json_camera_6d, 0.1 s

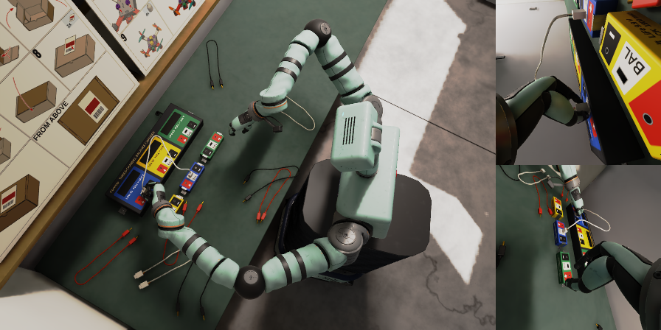R -31 -109 1326, -11 29 95, -95 24 -18, 13, tips 12 21 105, 13 57 105, 5 36 62. L -342 88 1314, -78 -2 63, -17 97 -18, 5, tips 9 -28 104, 13 -53 106, 6 -38 53. Base. Camera 1333, 8 -37 -93
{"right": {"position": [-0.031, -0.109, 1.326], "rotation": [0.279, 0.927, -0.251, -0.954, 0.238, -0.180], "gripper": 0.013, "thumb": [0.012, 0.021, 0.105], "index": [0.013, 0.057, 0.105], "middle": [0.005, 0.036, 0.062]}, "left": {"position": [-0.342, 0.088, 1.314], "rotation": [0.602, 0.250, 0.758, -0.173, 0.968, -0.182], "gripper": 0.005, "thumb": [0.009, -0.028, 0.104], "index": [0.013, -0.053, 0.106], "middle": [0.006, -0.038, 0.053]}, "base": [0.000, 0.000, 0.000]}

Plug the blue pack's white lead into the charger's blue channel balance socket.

{"right": {"position": [-0.032, -0.109, 1.327], "rotation": [0.279, 0.927, -0.250, -0.954, 0.239, -0.178], "gripper": 0.013, "thumb": [0.012, 0.021, 0.104], "index": [0.012, 0.057, 0.105], "middle": [0.005, 0.036, 0.062]}, "left": {"position": [-0.344, 0.093, 1.324], "rotation": [0.608, 0.219, 0.763, -0.156, 0.976, -0.155], "gripper": 0.000, "thumb": [0.017, -0.037, 0.101], "index": [0.015, -0.040, 0.102], "middle": [0.006, -0.038, 0.053]}, "base": [0.000, 0.000, 0.000]}
